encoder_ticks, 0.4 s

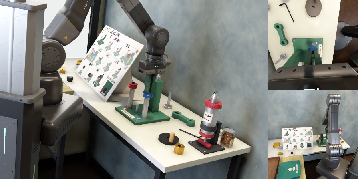R joints 52 34 101 0 45 -101, 269 -368 145, 0 0 -100, -76 65 0, 9. Torso joints 494. Base. Camera -1194 -546 642, 93 15 -33, 21 -97 14
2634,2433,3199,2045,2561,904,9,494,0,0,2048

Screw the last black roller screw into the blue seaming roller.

2632,2434,3200,2042,2560,1539,0,494,0,0,2048
